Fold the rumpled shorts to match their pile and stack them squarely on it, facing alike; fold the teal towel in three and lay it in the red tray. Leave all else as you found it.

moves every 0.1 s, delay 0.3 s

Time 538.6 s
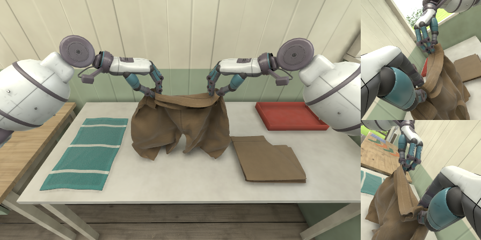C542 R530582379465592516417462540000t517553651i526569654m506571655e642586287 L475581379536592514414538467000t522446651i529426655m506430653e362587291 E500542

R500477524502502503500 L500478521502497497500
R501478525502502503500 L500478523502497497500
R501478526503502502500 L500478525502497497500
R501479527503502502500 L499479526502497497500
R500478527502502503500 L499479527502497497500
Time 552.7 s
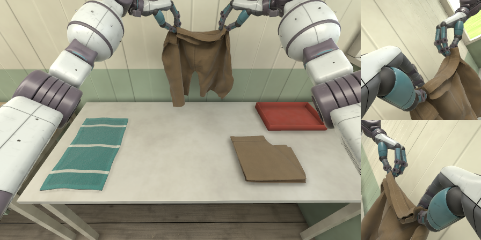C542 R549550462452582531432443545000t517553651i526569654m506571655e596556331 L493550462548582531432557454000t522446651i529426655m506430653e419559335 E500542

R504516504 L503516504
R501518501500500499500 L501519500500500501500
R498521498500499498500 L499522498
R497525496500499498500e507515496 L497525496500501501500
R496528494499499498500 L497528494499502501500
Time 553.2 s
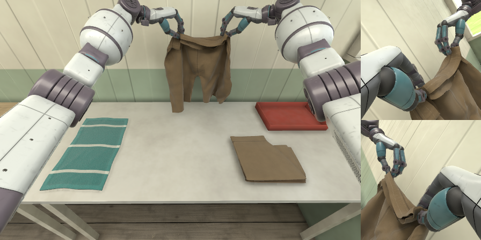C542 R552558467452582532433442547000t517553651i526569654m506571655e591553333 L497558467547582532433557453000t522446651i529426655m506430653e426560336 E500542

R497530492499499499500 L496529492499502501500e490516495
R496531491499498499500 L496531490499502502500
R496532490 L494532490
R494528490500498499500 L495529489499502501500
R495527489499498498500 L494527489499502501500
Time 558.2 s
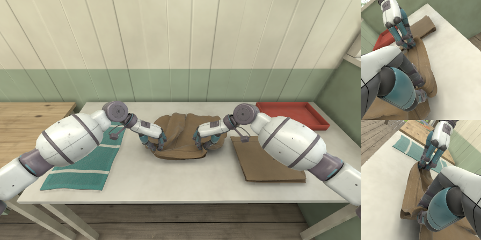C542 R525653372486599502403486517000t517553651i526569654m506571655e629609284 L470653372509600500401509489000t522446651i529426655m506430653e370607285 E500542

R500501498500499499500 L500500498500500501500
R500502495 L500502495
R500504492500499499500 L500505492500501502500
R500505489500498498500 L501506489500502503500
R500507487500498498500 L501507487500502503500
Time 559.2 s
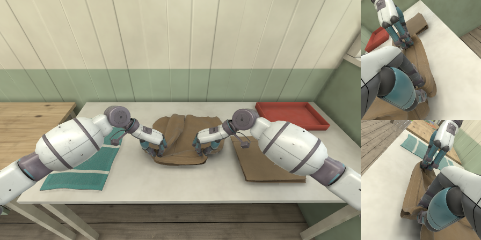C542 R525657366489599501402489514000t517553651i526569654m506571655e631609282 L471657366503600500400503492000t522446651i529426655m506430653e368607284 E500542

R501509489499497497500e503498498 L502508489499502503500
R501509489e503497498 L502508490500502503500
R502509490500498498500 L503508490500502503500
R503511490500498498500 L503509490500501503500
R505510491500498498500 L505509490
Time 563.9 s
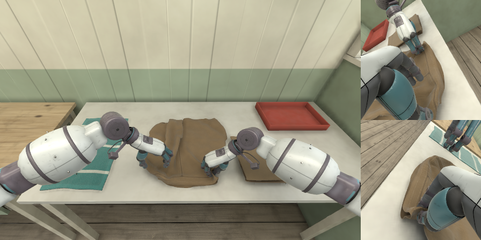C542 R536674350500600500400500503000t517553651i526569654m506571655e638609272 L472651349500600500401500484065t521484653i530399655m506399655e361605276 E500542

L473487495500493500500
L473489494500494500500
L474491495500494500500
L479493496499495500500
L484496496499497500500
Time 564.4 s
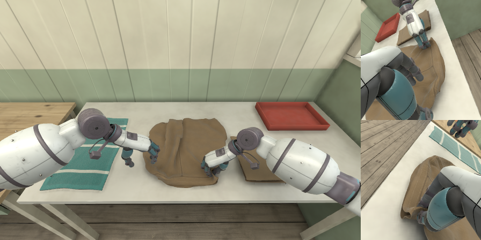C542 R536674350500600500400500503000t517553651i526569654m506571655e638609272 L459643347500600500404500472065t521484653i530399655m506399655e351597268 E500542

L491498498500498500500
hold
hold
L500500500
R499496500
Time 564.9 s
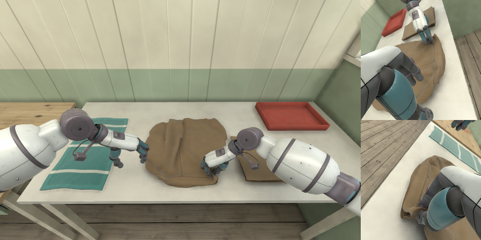C542 R536674350500600500400500503000t517553651i526569654m506571655e638609272 L451641345500600500406500465065t521484653i530399655m506399655e345591260 E500542

R498490500500501501500
R497483500500501503500
R496478500500501504500
R495472500500502505500
R493468500501502506500
R493468499501502506500
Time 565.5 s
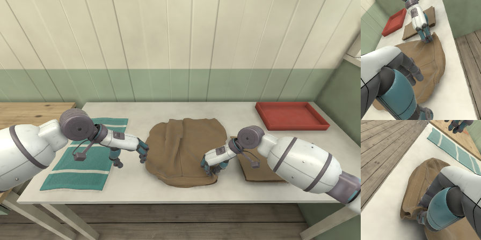C542 R535670350498600500400498504000t517553651i526569654m506571655e639608272 L451641345500600500406500465065t521484653i530399655m506399655e345591260 E500542

R493468499500502506500
R493468500500503505500
R492467500500503505500e505491501
R492467500501503504500e505491502
R492467499501503504500e504492502
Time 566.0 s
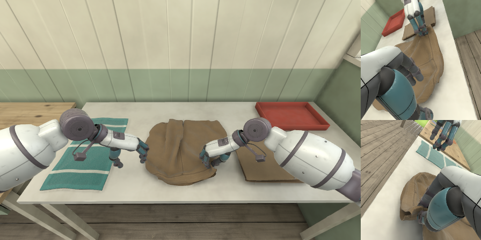C542 R532654350489599501401489507000t517553651i526569654m506571655e641605271 L451641345500600500406500465065t521484653i530399655m506399655e345591260 E500542

R492469498500503504500e503494502
R492467499500503504500e503493502
R492468499501503504500e503493503
R491468498501503504500
R491469498501503504500
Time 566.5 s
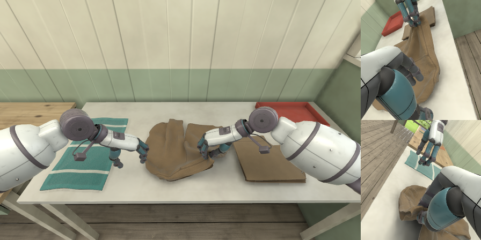C542 R527637350482598503403482513000t517553651i526569654m506571655e644601272 L451641345500600500406500465065t521484653i530399655m506399655e345591260 E500542

R491467498501503504500
R491468498500503504500
R491468498500503504500
R491468497501502504500
R491468497501502504500
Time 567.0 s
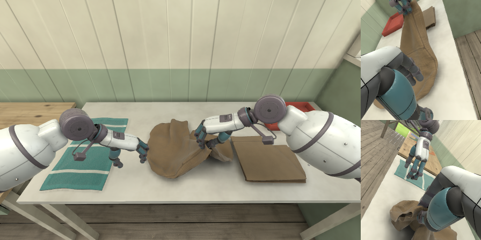C542 R522620349476597505405475518000t517553651i526569654m506571655e645597274 L451640345500600500406500465065t521484653i530399655m506399655e345591260 E500542

R492471497501503504500
R493475498500503503500
R495481499500502502500 L500500500
R496486499501501502500
R498493499
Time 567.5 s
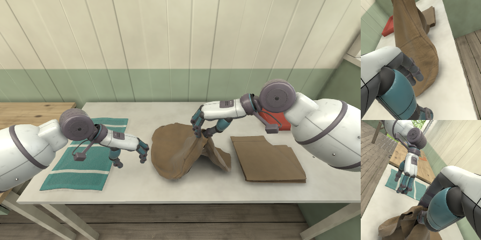C542 R518604348469595507408469522000t517553651i526569654m506571655e645595277 L451640345500600500406500465065t521484653i530399655m506399655e345591260 E500542

hold
hold
hold
hold
hold
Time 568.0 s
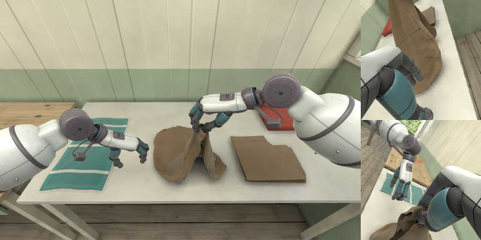C542 R516598347467594509409466524000t517553651i526569654m506571655e644594278 L451640345500600500406500465065t521484653i530399655m506399655e345591260 E500542

hold
hold
hold
hold
hold
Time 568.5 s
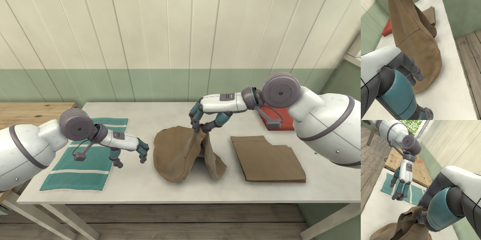C542 R516598347467594509409466524000t517553651i526569654m506571655e644594278 L451640345500600500406500465065t521484653i530399655m506399655e345591260 E500542

hold
hold
hold
hold
hold
hold
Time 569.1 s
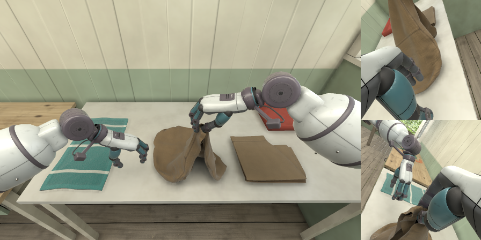C542 R516598347467594509409466524000t517553651i526569654m506571655e644594278 L451640345500600500406500465065t521484653i530399655m506399655e345591260 E500542

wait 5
R499496500500500501500
R498491501500500502500
R498486503501500502500
R497482504501500503500
R496478504501500504500
R495475505501500505500e498495507
R495474505502500505500
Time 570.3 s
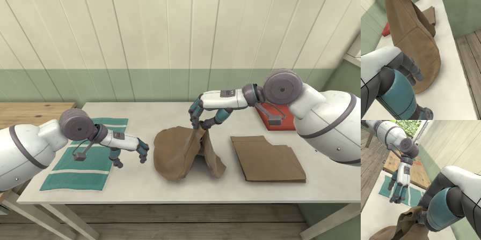C542 R515594348465593509410464523000t517553651i526569654m506571655e644594279 L451640345500600500406500465065t521484653i530399655m506399655e345591260 E500542

R495474505502500505500
R496477505501500504500
R497480505501500504500
R498484503
R498488502501501502500
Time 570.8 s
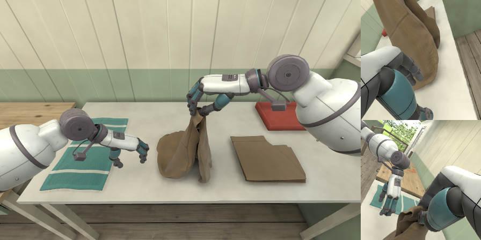C542 R512582351458590511413456523000t517553651i526569654m506571656e642592283 L451641345500600500406500465065t521484653i530399655m506399655e345591260 E500542

hold
R499498500500500501500
hold
hold
hold
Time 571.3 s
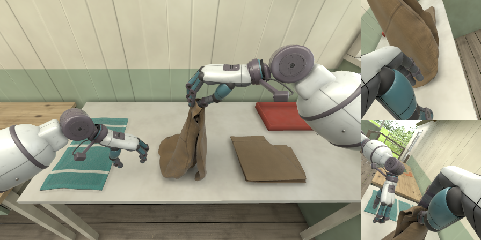C542 R511576352455588512415453523000t517553651i526569654m506571656e641591285 L451641345500600500406500465065t521484653i530399655m506399655e345591260 E500542

hold
hold
hold
hold
hold
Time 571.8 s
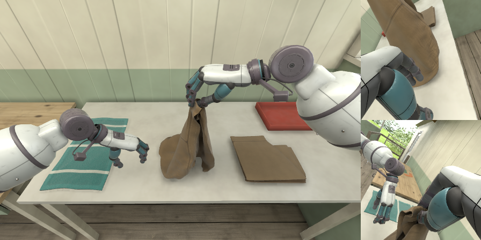C542 R511576352454588512415453523000t517553651i526569654m506571656e641591285 L451641345500600500406500465065t521484653i530399655m506399655e345591260 E500542

hold
hold
hold
hold
hold
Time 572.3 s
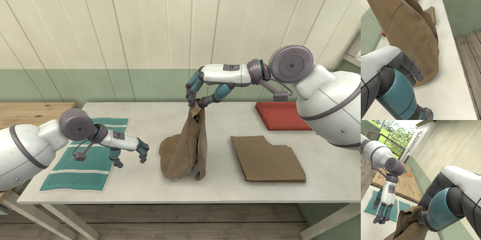C542 R511576352454588512415453523000t517553651i526569654m506571656e641591285 L451641345500600500406500465065t521484653i530399655m506399655e345591260 E500542

hold
hold
hold
hold
hold
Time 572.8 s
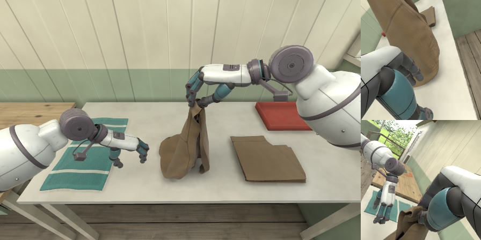C542 R511576352454588512415453523000t517553651i526569654m506571656e641591285 L451641345500600500406500465065t521484653i530399655m506399655e345591260 E500542

hold
hold
hold
hold
hold
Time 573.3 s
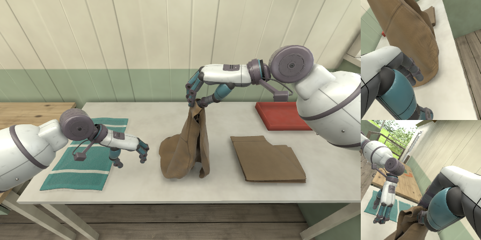C542 R511576352454588512415453523000t517553651i526569654m506571656e641591285 L451641345500600500406500465065t521484653i530399655m506399655e345591260 E500542

hold
hold
hold
hold
hold
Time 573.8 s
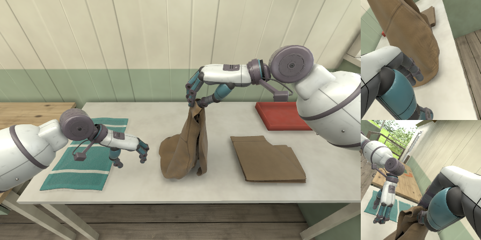C542 R511576352454588512415453523000t517553651i526569654m506571656e641591285 L451641345500600500406500465065t521484653i530399655m506399655e345591260 E500542

hold
hold
hold
hold
hold
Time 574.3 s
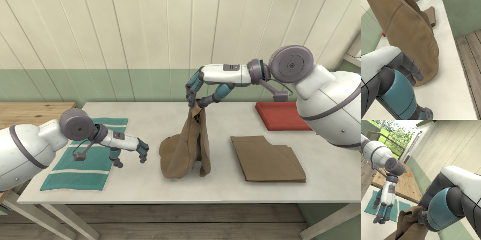C542 R511576352454588512415453523000t517553651i526569654m506571656e641591285 L451641345500600500406500465065t521484653i530399655m506399655e345591260 E500542

hold
hold
hold
hold
hold
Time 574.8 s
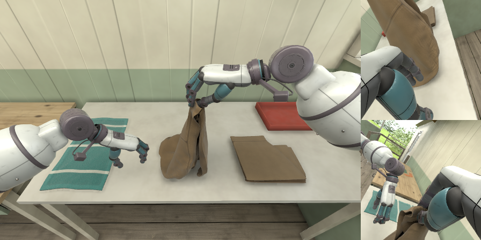C542 R511576352454588512415453523000t517553651i526569654m506571656e641591285 L451641345500600500406500465065t521484653i530399655m506399655e345591260 E500542

hold
hold
hold
hold
hold
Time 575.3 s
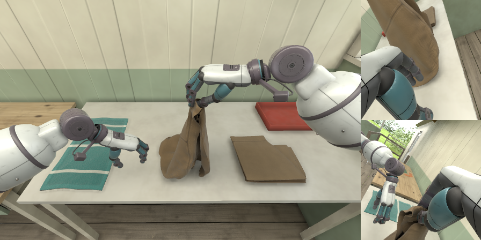C542 R511576352454588512415453523000t517553651i526569654m506571656e641591285 L451641345500600500406500465065t521484653i530399655m506399655e345591260 E500542

hold
hold
hold
hold
hold
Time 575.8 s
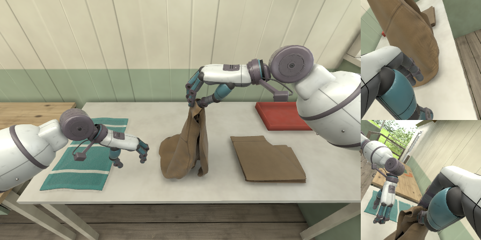C542 R511576352454588512415453523000t517553651i526569654m506571656e641591285 L451641345500600500406500465065t521484653i530399655m506399655e345591260 E500542

hold
hold
hold
hold
hold
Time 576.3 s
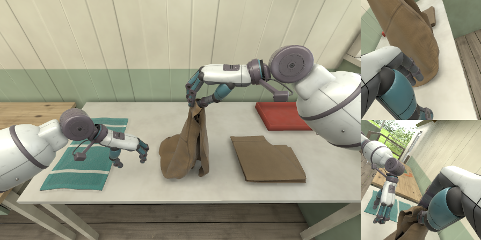C542 R511576352454588512415453523000t517553651i526569654m506571656e641591285 L451641345500600500406500465065t521484653i530399655m506399655e345591260 E500542

hold
hold
hold
hold
hold
hold
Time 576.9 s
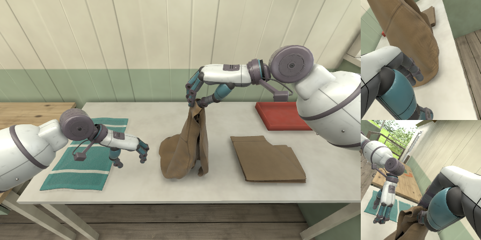C542 R511576352454588512415453523000t517553651i526569654m506571656e641591285 L451641345500600500406500465065t521484653i530399655m506399655e345591260 E500542

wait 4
R504501501
R507504502
R511507503500499499500
R515509503500499498500
R518511504500499498500
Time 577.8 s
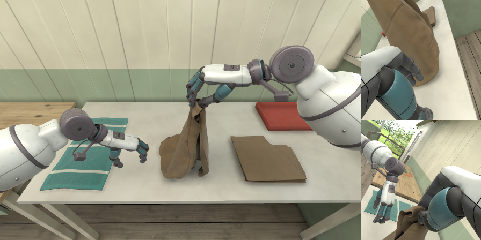C542 R512576353454588512415453523000t517553651i526569654m506571656e641591285 L451641345500600500406500465065t521484653i530399655m506399655e345591260 E500542

R520513505500499498500
R521514505500498498500
R521515505500498498500
R520516504499499498500
R519515504499499498500
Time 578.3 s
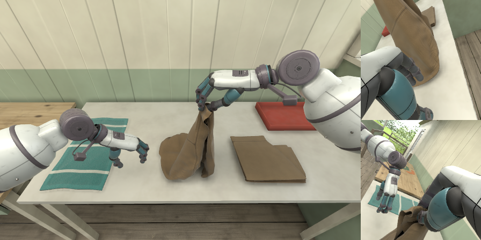C542 R520582355457589511413455521000t517553651i526569654m506571656e644592280 L451641345500600500406500465065t521484653i530399655m506399655e345591260 E500542

R518515504500499498500
R519516504500499498500
R519517503500498497500
R519517503500498497500
R519517503499498497500e506497491
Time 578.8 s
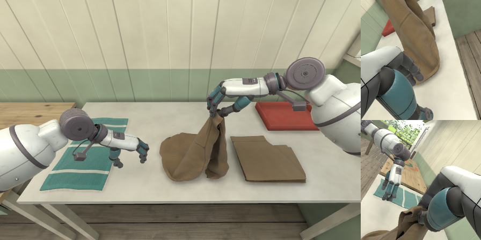C542 R530590357459591509411458519000t517553651i526569654m506571656e647592274 L451641345500600500406500465065t521484653i530399655m506399655e345591260 E500542

R520518503e506496491
R521518503500499497500
R521520503500499497500
R519518503500498497500
R518520502499498497500
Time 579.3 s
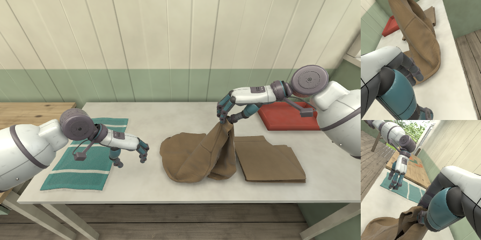C542 R541600359463592507409462517000t517553651i526569654m506571656e650592270 L451641345500600500406500465065t521484653i530399655m506399655e345591260 E500542

R516520502499498497500
R515521502
R511521501500499498500
R508521501500498497500
R504521500500498496500
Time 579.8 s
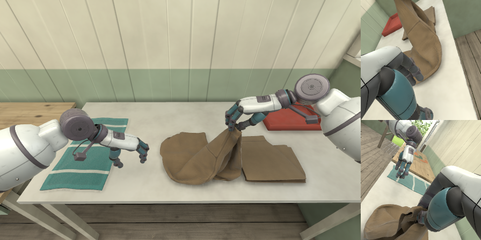C542 R550610360467594505407466514000t517553651i526569654m506571656e652592266 L451641345500600500406500465065t521484653i530399655m506399655e345591260 E500542

R501523500499498495500
R499524498499498495500
R499523497499497495500
R499523496500498495500e499502501
R499520496500498496500e500501501
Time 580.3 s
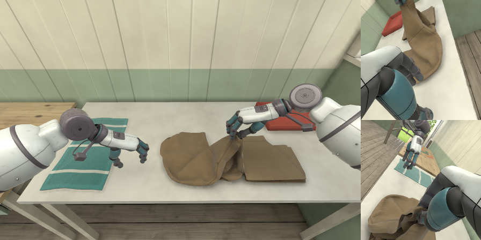C542 R554622360472596503405472512000t517553651i526569654m506571656e651594265 L451641345500600500406500465065t521484653i530399655m506399655e345591260 E500542

R499515496500498497500
R499510498500499498500
R500505499
hold
hold
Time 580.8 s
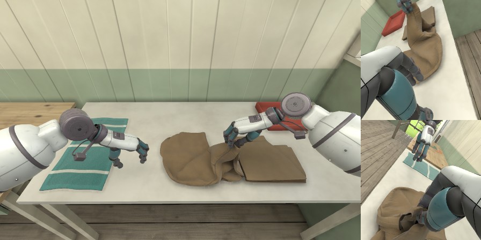C542 R553632358479598502403479508000t517553651i526569654m506571655e650596265 L451640345500600500406500465065t521484653i530399655m506399655e345591260 E500542

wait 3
L506500500500498500500t500501500i500499500m500499500
L513500499500495500500t500502500i500498500e504502505
L522501499500492500500
L528502499500489500500i500499500m500499500
L534506497500486500500
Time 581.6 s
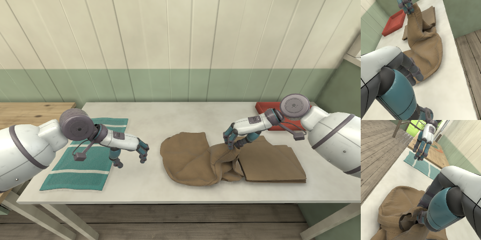C542 R553633358479598502403479508000t517553651i526569654m506571655e650596265 L451640345500600500407500464065t521485653i530399655m506399655e345591260 E500542

L536506498501484500500
L537507499501484500500
L536509499501484500500
L534511499501484500500
L533513498501483500500
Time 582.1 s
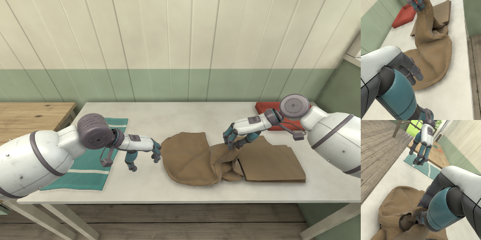C542 R553633358479598502403479508000t517553651i526569654m506571655e650596265 L466643344500600499416499445068t521486653i530398655m506398654e352599266 E500542

L531514499501483500500
L529515499501484500500
L527516499500484500500
L526517499500484501500
L525518500501485501500
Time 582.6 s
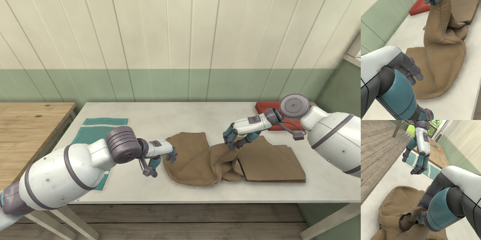C542 R553633358479598502403479508000t517553651i526569654m506571655e650596265 L484648344500600499436500423068t521486653i530398655m506398654e367615271 E500542

L523519501501486501500
L521524500501488500500
L519528501501490500500e525519496
L516529502500492501500
L513527502500493501500
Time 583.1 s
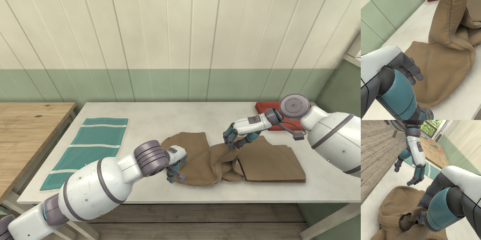C542 R553633358479598502403479508000t517553651i526569654m506571655e650596265 L497657344500600499460500408068t521486653i530398655m506398654e384630272 E500542

L509521501501494500500
L506515501501496500500
L503508500
L501503500500499500500
hold
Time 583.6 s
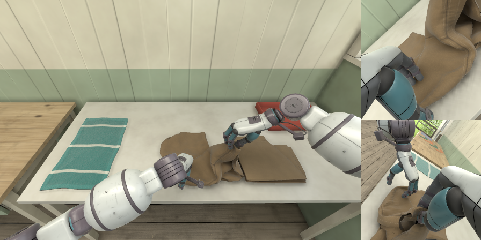C542 R553633358479598502403479508000t517553651i526569654m506571655e650596265 L505670345500600499474499403068t521486653i530398655m506398654e395639270 E500542

hold
hold
L500501500
L500503500
L500505500
L500505500
